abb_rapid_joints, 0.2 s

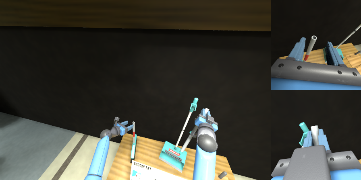R joints 20 1 128 -12 -42 23, 571 -427 745, 88 -47 -3, -46 -85 -23, 17. L joints -3 13 81 55 -47 126, 669 52 498, 67 -64 -38, -64 -76 12, 56. Torso joints 833. Base. Head 0 34. Camera 118 -1 1221, 82 0 -57, 0 -100 0
T_ROB_R: MoveAbsJ [19.8,1.1,128.5,-12.3,-42.2,22.9], vmax, fine, tool0;
T_ROB_R: g_MoveTo 17.5;
T_ROB_L: MoveAbsJ [-2.9,13.3,80.8,54.7,-47.4,126.1], vmax, fine, tool0;
T_ROB_L: g_MoveTo 55.5;
Set_torso [832.8];
Set_base [0.0,0.0,0.0];
Set_head [0.1,34.4];

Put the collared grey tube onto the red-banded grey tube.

T_ROB_R: MoveAbsJ [12.7,0.8,127.7,-22.6,-39.1,31.2], vmax, fine, tool0;
T_ROB_R: g_MoveTo 0.4;
T_ROB_L: MoveAbsJ [-2.2,13.7,78.1,57.3,-47.2,118.6], vmax, fine, tool0;
Set_base [0.0,0.1,0.0];
Set_head [0.3,34.5];
